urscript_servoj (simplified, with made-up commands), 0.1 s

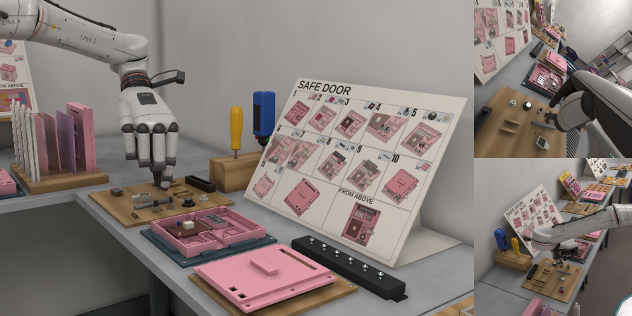R joints 28 33 73 -77 126 84, 485 -381 64, -7 -3 -100, -91 -41 7, 5, tips 21 47 177, 22 86 178, 9 62 106, -14 57 94, -30 55 85. Torso joints 285. Base. Camera -509 -517 362, 97 -2 -25, -2 -100 1
servoj([0.4962, 0.5678, 1.2664, -1.3380, 2.2010, 1.4659])
rq_move(245)
set_thumb([0.021, 0.047, 0.177])
set_index([0.022, 0.086, 0.178])
set_middle([0.009, 0.062, 0.106])
set_ring([-0.014, 0.057, 0.094])
set_little([-0.030, 0.055, 0.085])
set_torso([0.285])
set_base([0.000, 0.000, 0.0000])

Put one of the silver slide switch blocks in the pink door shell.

servoj([0.5016, 0.5759, 1.2576, -1.3392, 2.2019, 1.4637])
set_index([0.022, 0.085, 0.178])
set_little([-0.030, 0.056, 0.085])
